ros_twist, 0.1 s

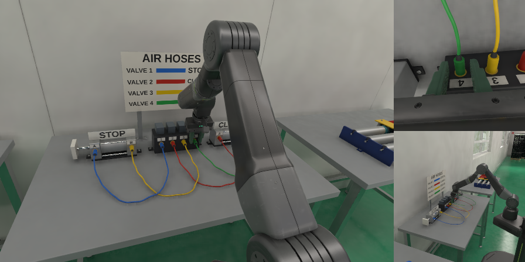R 683 256 913, 23 12 -97, -47 88 0, 32. Base. Camera -175 147 1423, 87 11 -47, 16 -98 7

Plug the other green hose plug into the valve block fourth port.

twist: {linear: {x: -0.040, y: -0.023, z: 0.159}, angular: {x: 0.00, y: 0.00, z: 0.00}}
gripper: {position: 0.036}
cmd_vel: {linear: {x: 0.000, y: 0.000}, angular: {z: 0.00}}
